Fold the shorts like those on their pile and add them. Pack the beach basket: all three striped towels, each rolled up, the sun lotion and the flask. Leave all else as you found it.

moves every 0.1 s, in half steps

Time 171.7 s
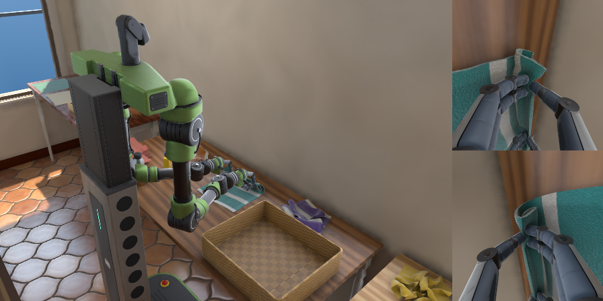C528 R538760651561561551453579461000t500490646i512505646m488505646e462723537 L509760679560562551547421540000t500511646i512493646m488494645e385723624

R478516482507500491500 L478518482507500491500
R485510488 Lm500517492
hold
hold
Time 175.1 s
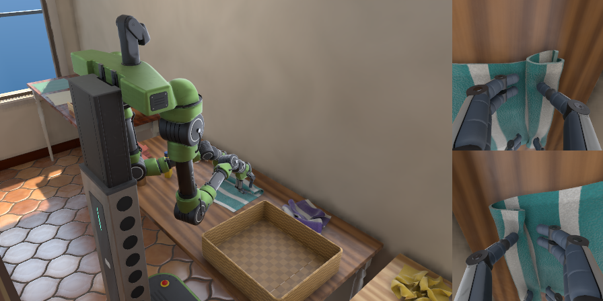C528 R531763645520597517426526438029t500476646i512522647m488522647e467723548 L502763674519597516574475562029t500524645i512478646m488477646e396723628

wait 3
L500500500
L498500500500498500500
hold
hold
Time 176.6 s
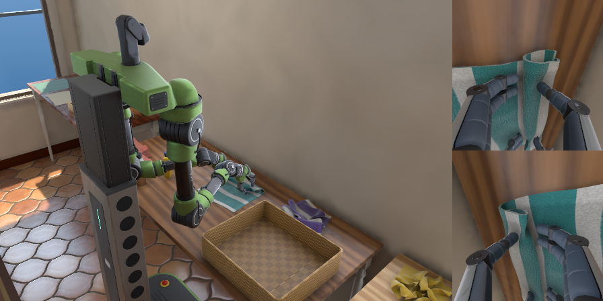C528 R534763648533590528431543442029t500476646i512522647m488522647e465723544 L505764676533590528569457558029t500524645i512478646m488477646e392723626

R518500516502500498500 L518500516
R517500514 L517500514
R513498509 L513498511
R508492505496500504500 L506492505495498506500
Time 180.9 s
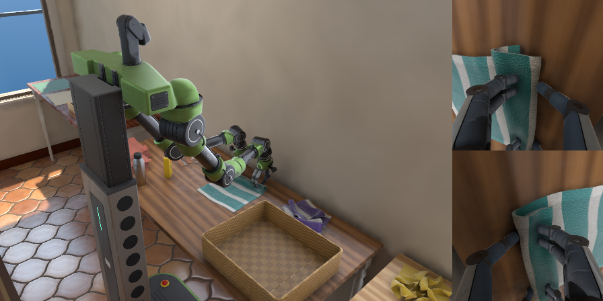C528 R548766659480596483426473438028t500477645i512523647m488522647e496705588 L520766688479596483574527562029t500523645i512477647m488477646e440707649

R498502498
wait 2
R496502496500500502500t500505500i500495500m500495500 L496504496498500502500t500496501i500505500m500505500
R494502495498500504500 L494502495498500504500
R494500495t500505500i500495500m500495500 L492502495t500496500i500505500
R494500495t500505500i500495500m500495500 L490502495t500495500i500505500m500505500
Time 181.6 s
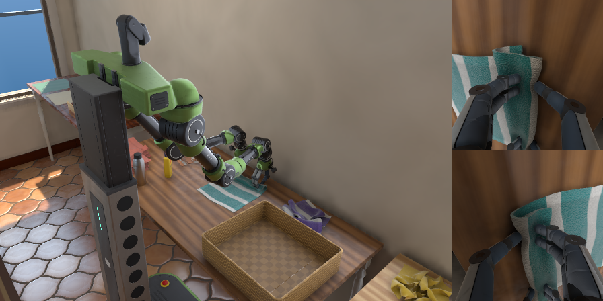C528 R548766659479596482426472439021t500481645i512519647m488519647e496704588 L519766688479596482573528562022t500519646i512481647m488480647e440707649

R494498495t500505500i500495500m500495500 L493502493t500495500i500505500m500505500
R494498495502500498500t500505500i500494500m500495500 L493500493500500500500t500495500i500505500m500505500
R493496493505500494500t500505500i500494500m500494500 L493498493505500494500t500495500i500506500m500505500
R493496493509500491500t500505500i500494500m500494500 L493496493507500491500t500495500i500506500m500505500
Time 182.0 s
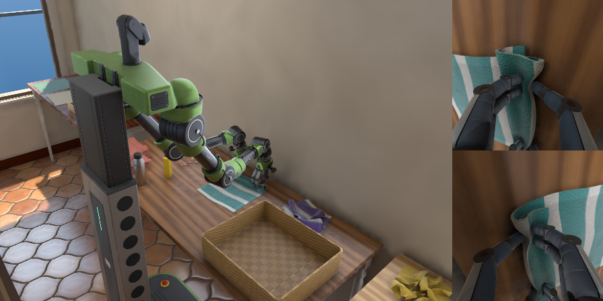C528 R547766658479596482426472439011t500487646i512514647m488514647e496705587 L518766687478596482573528562011t500513646i512486647m488485647e439708649

R493494493512500485500t500505500i500493499m500493499 L491494493512500485500t500495500i500506500m500506500
R493492493514500483500t500506500i500493499m500493499 L491494493514500483500t500494499i500507499m500506499
R494494495511500487500t500502499i500492499m500492499 L492496495511500487500t500498499i500508499m500507499
Ri500492499m500492499 Li500508499m500507499
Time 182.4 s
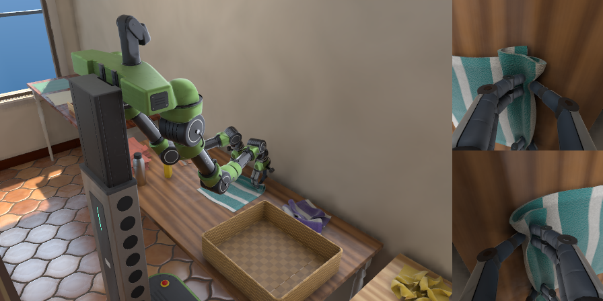C528 R546765658486598489424482437006t500488647i512511648m488511648e491710582 L518765686486598489575518563007t500513647i512488648m488488647e433712645

Ri500496498m500491498 Li500503498m500507499
Rm500491498 Li500502498m500507499
Rt500509497i500492497m500493497 Lm500508499
Rt500518492i500485494m500487493 Lt500492497i500508498m500506497
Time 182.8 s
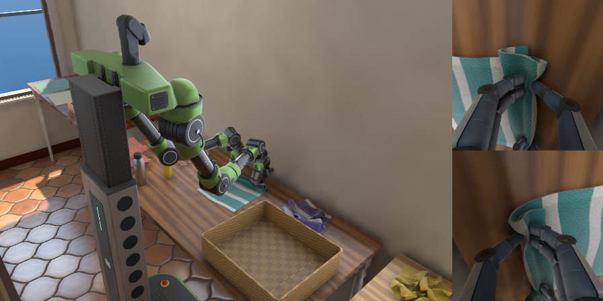C528 R546765658487599490424484437005t500486647i512509647m488508648e491710581 L518765687487599490575517564007t500514647i512489647m488491649e433712645

Rt500526486i500479490m500480489 Lt500483492i500515494m500513493
Rt500527485i500478489m500479489 Lt500475486i500521490m500520489
Lt500474485i500522489m500520489
Lt500476487i500520490
hold
Lm500520490
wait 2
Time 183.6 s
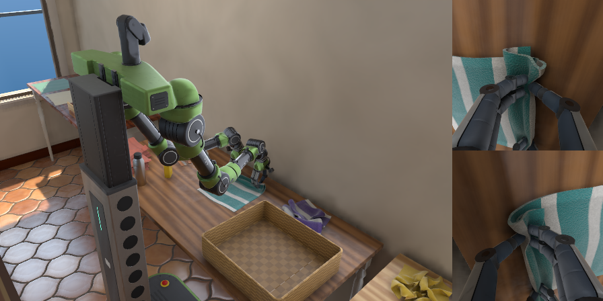C528 R546765658487599490424484437003t500488646i512508647m488507647e491710581 L518765686487599490575517564000t500510644i512493646m488492647e433712645

R498496498505500492500 L498496498505500494500
R498492498509500487500 L496492498511500487500
R494486495516500478500 L494486495518500478500
R493480493523500472500 L492482495523500472500
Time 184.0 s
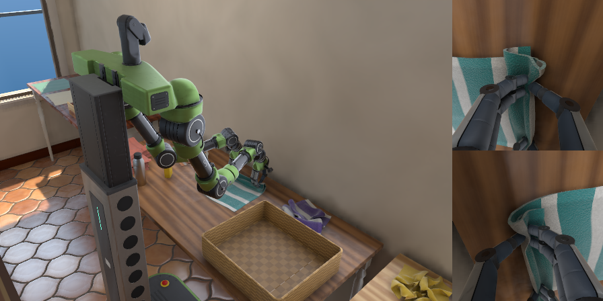C528 R546764658495600495423493436002t500488646i512508647m488507647e488712578 L517764686495600496576507564000t500510644i512493646m488492647e429714643

R493478493527500469500 L493478493527500469500
R493478493530500467500 L491478493528500467500
R493478493530500467500 L491478493528500465500
R491480491528500465500 L489480491528500465500
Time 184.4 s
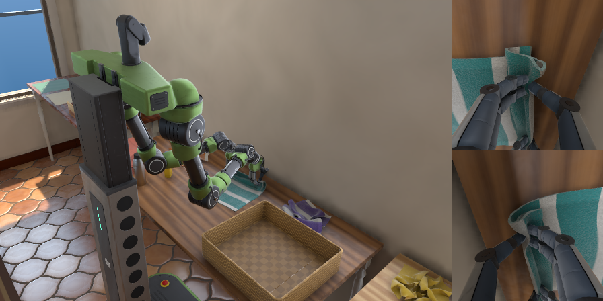C528 R545760657513598512424517437002t500488646i512507647m488507647e480718568 L517761686513598511575483564000t500510644i512493646m488492647e418719637

R491480491528500465500 L487480491530500465500
R489484491528500465500 L485482488530500467500
R489486489530500465500i500480490 L483488488530500467500
R487492489530500465500 L483492486530500467500
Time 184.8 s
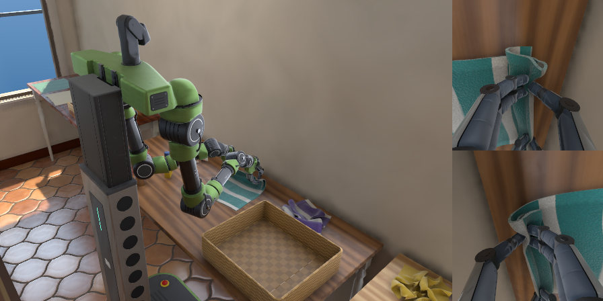C528 R544758656532591527430541442002t500488646i512507647m488507647e473721557 L515758685531591527570459559000t500509644i512493646m488494646e406722631

R486496484530500465500 L480496484528500465500
R482498482528500465500 L476498481528500465500
R476502479528500467500 L470500477528500465500
R472502477528500467500 L469502475530500467500
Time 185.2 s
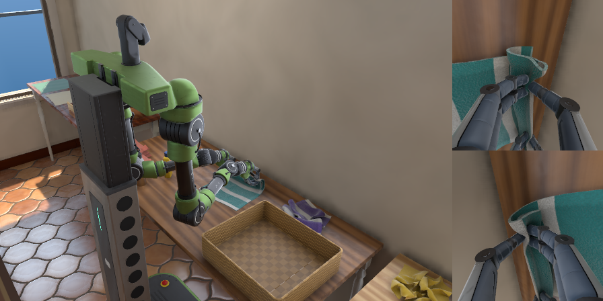C528 R542757654546580539439560449002t500488646i512507647m488507647e466723547 L512757682546580539561440552000t500510644i512493646m488495646e393723627

R472504477525500469500 L469506473527500469500
R472508475523500472500 L469508475525502472500
R474516477521500476500 L469514475521502476500
R476522477518500480500 L470522475516500480500
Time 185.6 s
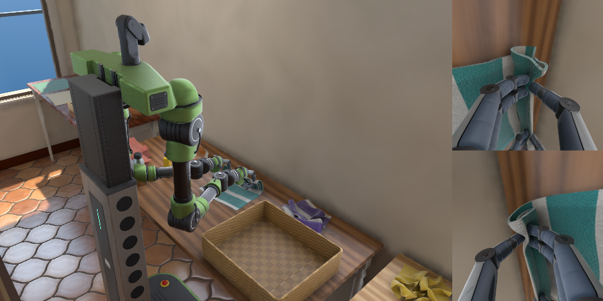C528 R538758651558566548450575458002t500488646i512506647m488507647e462723538 L508758678558565549550424542000t500510644i512494646m488495646e383723624

R480524482514500483500 L474524479512500485500
R484520484509500489500 L478522484509500489500
R491512491507500493500 L485512490507500493500
hold
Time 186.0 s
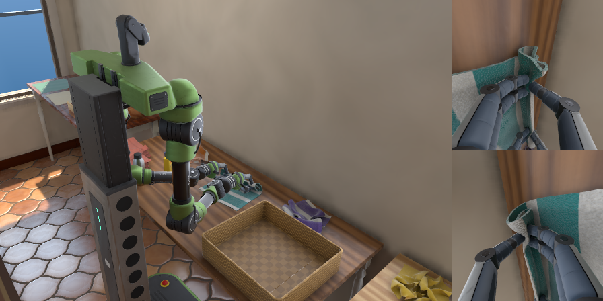C528 R535761649562558553456581462001t500488646i512506647m488507647e461723535 L504761675562558552545419537000t500510644i512494646m488495646e380722624

R498502498
L498500500
hold
hold
R496500496 L492500495
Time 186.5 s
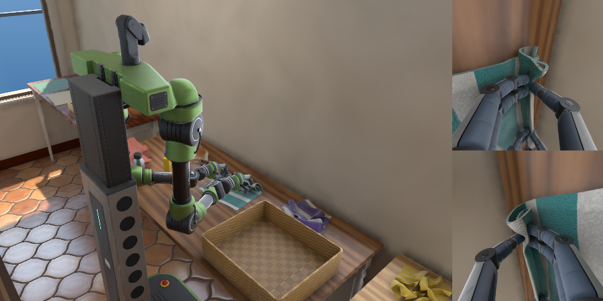C528 R535762649562557553456582463001t500488646i512506647m488507647e461723535 L504762675563557553544418537000t500510644i512494646m488495646e379722624

R495502493 L489502493
R493502491 L483502488
R493502491 L483502488
R495502493 L487502491
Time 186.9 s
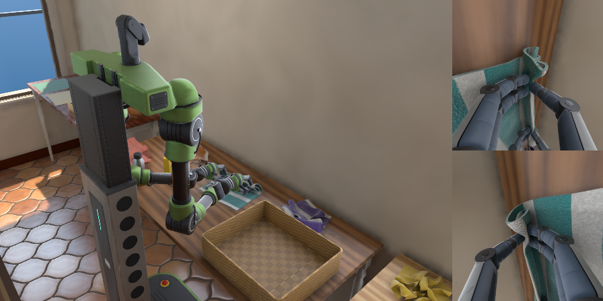C528 R534762648562557553456582463001t500488646i512506647m488507647e461723534 L502762673563557553544418537000t500510644i512494646m488495646e378722624

hold
R498500498
hold
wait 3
R500498496491502509500t500523487i500483491m500483491 L496498500491498509500t500480490i500516493m500514492
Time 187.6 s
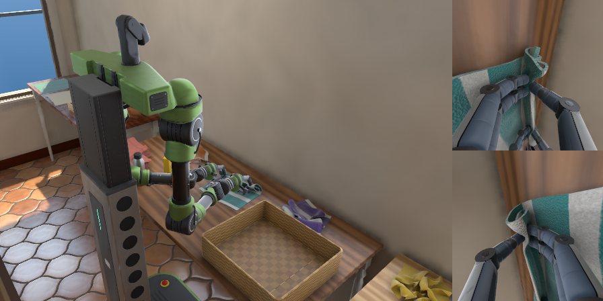C528 R534762648562557553456582463001t500488646i512506647m488507647e461723534 L502763673563557553544418537000t500510644i512494646m488495646e377722624

R499498494484502518500t500513494i500493496m500493496 L494496499484498518500t500490495i500506496m500505496
R498496496477502526500t500501498i500505499m500504499 L494494499477498526500t500502500i500495500m500494500
R496494496477500530500t500496500i500508500m500507500 L494494497475500530500t500506501i500492500m500491500
R496494498475500530500t500495500i500508500m500507500 L494494497475500530500t500507502i500492501m500491501
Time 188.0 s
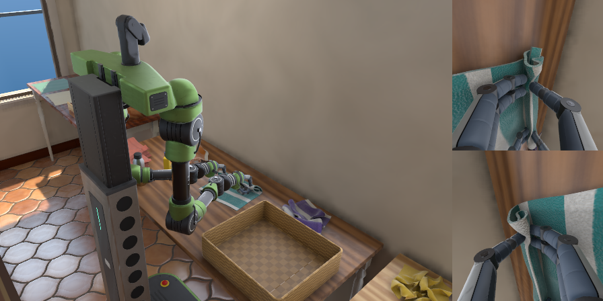C528 R533763647556569546447572456007t500487645i512511646m488512647e461723534 L501763673554570547553428545006t500512645i512489646m488490646e377722624

R494494497475500530500t500495501i500506500m500505500 L497494494475502530500t500505501
R494494497475500530500t500498500i500502500m500502500 L498494496475502530500t500502500i500498500m500498500
R494496499477498530500 L499496494477502530500
R494498499484498522500t500501500m500499500 L499498494482502522500i500501500
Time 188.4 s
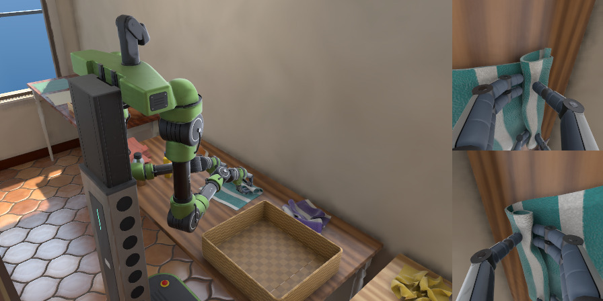C528 R533762646543583535436555447016t500483645i512516646m488516647e462723538 L500762672542583536563445554015t500517645i512485646m488485647e381722624

Rt500504499i500497499m500497499
R496498498t500508497i500495498m500494498
Rt500509497i500493498m500493498
Rt500505498i500496499m500496499
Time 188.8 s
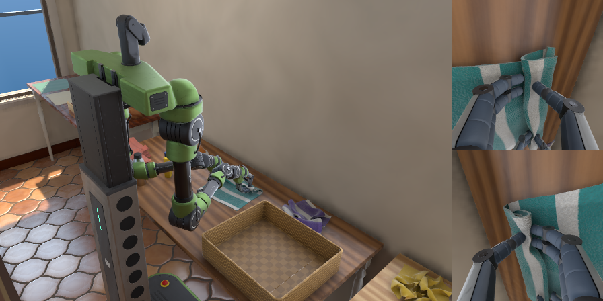C528 R532762646538587532433550445006t500489643i512512645m488512645e463723540 L500763672537587532567451556015t500517645i512485647m488485646e383723624

Rt500501500i500498500
Ri500499500m500500501
R498500500498500500500t500500501i500500501 Lt500505500i500495500m500495500
R496498498493500505500t500497501i500502501m500503501 L496498498495500506500t500508500i500492500m500492500
R492498495489500511500t500492501i500507500m500507500 L493498493491500511500
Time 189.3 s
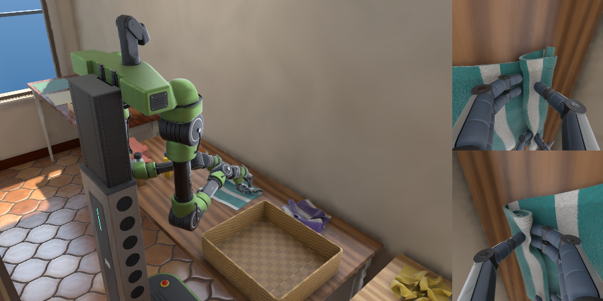C528 R532762646537587531433549444008t500487645i512513646m488512646e463723540 L500763672537587531567452556022t500521645i512481647m488481646e383723624

R491496493486500517500t500489501i500509500m500510500 L491496493486500517500
R491498493484500518500i500508500m500509500 L491498491484500518500t500501500
R491496493484500520500t500495500 L491498491484500520500
R491498491484500518500 L491500491484500518500
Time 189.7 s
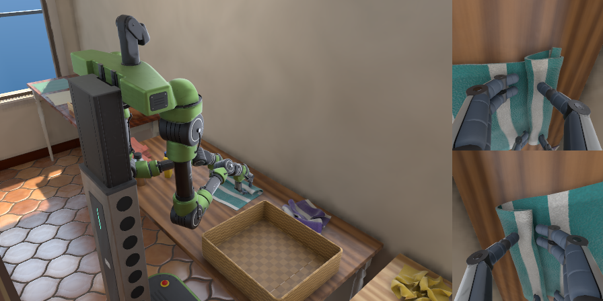C528 R531762645529593524429537440028t500477646i512522646m488522646e465723543 L498763670528593524571463560030t500524645i512477647m488477646e387723625

R493498493488500515500t500499500 L493498493489500513500
hold
L496498498498500504500
hold
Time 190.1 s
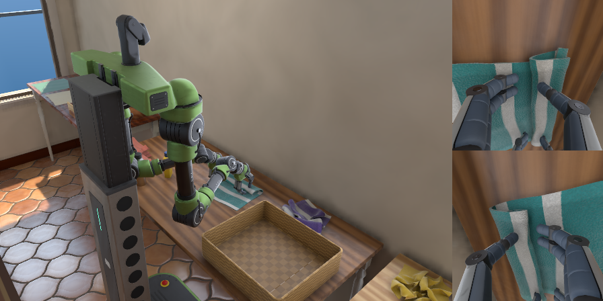C528 R530762644523596519427530439029t500476645i512523646m488523647e466723546 L498763670523595519573470562030t500524645i512477647m488477646e389723625

hold
hold
R500500500502500496500 L502500500502500496500
R502502500505500494500 L504502504505500494500
R504504502509500491500 L507504507507500491500
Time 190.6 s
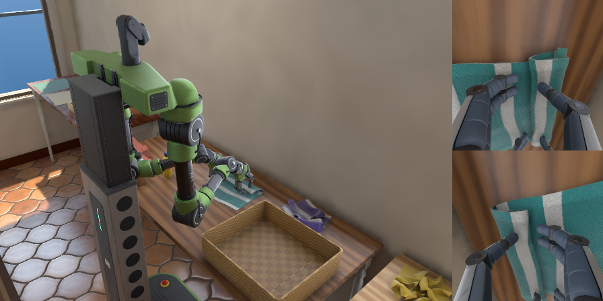C528 R530762644523595519427530439029t500476645i512523646m488523647e466723545 L498763670523595519573470561030t500524645i512477647m488477646e389723625

R506506505511500489500 L511504511509500489500
R507506507512500485500 L513506511511500487500
R509504507512500485500 L515506512514500485500
R509502509511500487500 L515504512511500487500
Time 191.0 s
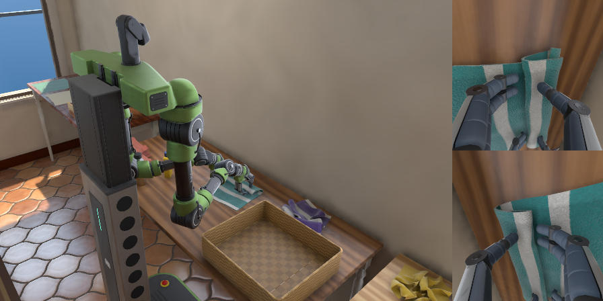C528 R531763645529592525429538441029t500476645i512523646m488523647e465723543 L500763672529593524571462560030t500524645i512477647m488477646e388723625

R511500509509500489500 L515502512509500489500
R511500511 L517500514507500493500
R515500512 L517498514
R517498514502500498500 L517498514
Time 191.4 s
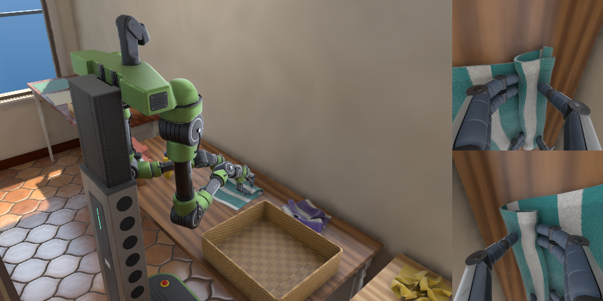C528 R533764647535589529431545443030t500476645i512523646m488523647e465723543 L503764674534589529568455557030t500524645i512477647m488477646e389723625

R517500514 L517500514
R515498514 L515498512
R511498509 L511498509
R502492500498500502500 L500492500498500502500
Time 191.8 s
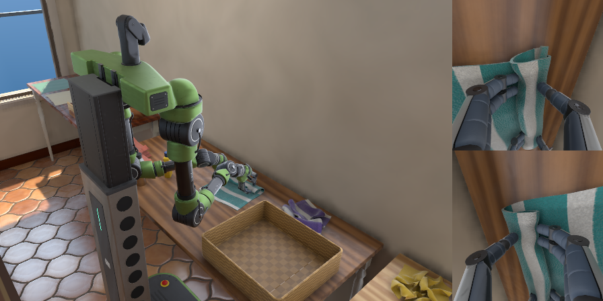C528 R536764649535589529432546443030t500476645i512523646m488523646e466723546 L506764677534589529568455557030t500524645i512477647m488477646e391723626

R495484493495500506500 L492484495493500505500
R493472493488500515500 L492472495486500515500
R498464498481500524500 L498464498479500524500
R505464507475500531500 L508464505475500530500
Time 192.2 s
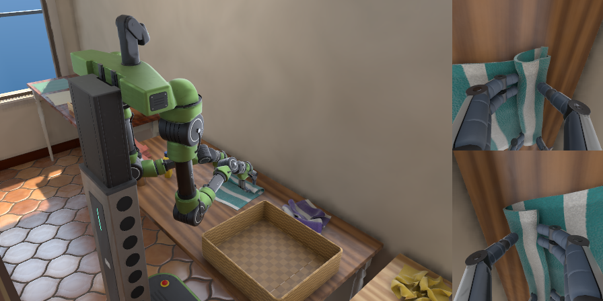C528 R536761649531591526430540442030t500476645i512523646m488523646e467723548 L505761676530592526570460559030t500524645i512477647m488477646e394723627

R513472511470500535500 L513472509472500535500
R522480520468498537500 L522480518470500537500
R530486525468498537500 L530486525470500537500
R535488530470500537500 L535490528468500537500
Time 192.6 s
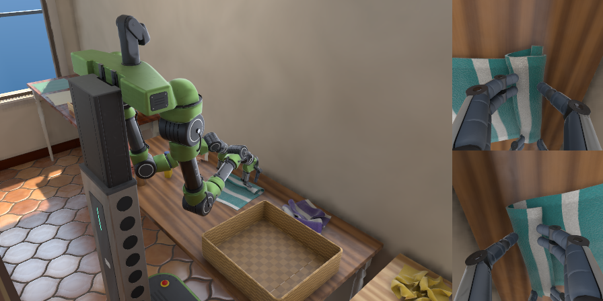C528 R538757651510599508424513436030t500476645i512523646m488523646e476720562 L508757678509599508576487564030t500524645i512477647m488477646e410721633

R535492530470500537500 L535492528468500537500
R531500525470500537500 L531498525468500537500
R526506521470500535500 L526506521470500535500
R519510514475500530500 L518510516475500530500
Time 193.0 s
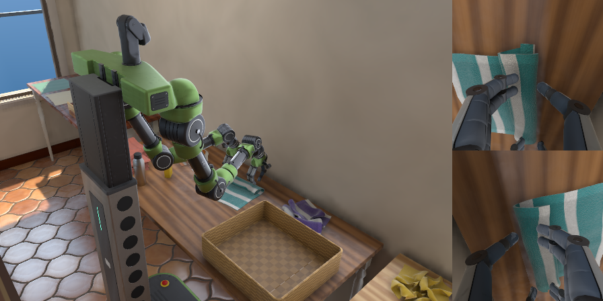C528 R543757655489599491424486437030t500476645i512523646m488523646e488712578 L513757682489599491575515564030t500524645i512477647m488477646e428715642

R511510509479500524500 L511510511482500522500
L504506504488500515500
hold
hold
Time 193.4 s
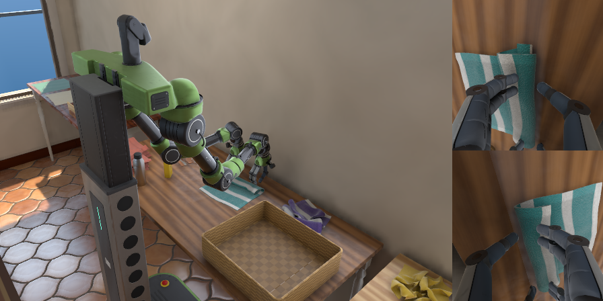C528 R545759657478596482426472438030t500476645i512523646m488523646e494707585 L514759684478596482573529562030t500524645i512477647m488477646e435711646

hold
R500498500
hold
hold
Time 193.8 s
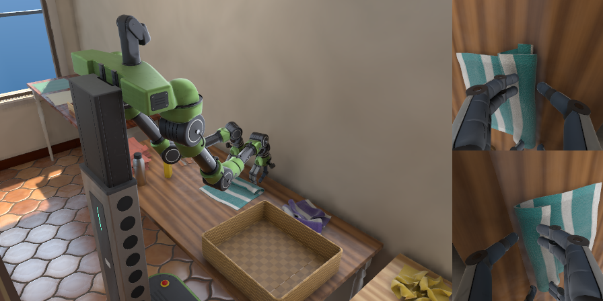C528 R545759656478596482426472438030t500476645i512523646m488523646e494707585 L514759684478596482573529562030t500524645i512477647m488477646e435710646

R498506498500500502500 L498506498
R496514498498500502500 L498514498498500500500
R496522496 L496522498498500502500
R496524498498500502500 L496524498
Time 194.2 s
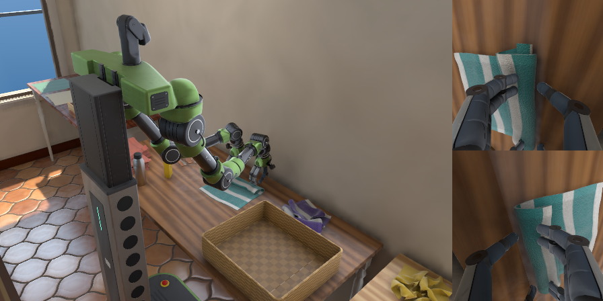C528 R545760656478596481427471439030t500476645i512523646m488523646e494707585 L514760684478596481573529562030t500524645i512477647m488477646e435710646

R496524498 L496522498498500504500
R496522498498500504500 L496522496
R498520498 L496520498
R498516498 L496516498
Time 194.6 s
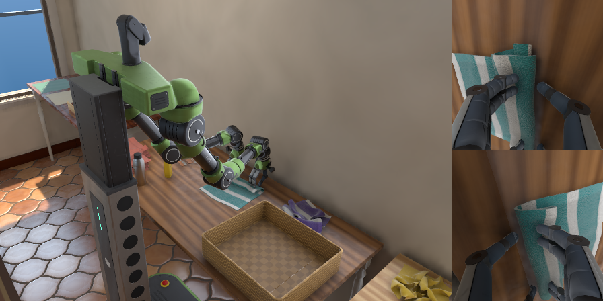C528 R544765656476595480427469439030t500476645i512523646m488523646e495706586 L514765683476595480572531561030t500524645i512477647m488477646e436710647

R498510498 L498510498
hold
L498504498
hold
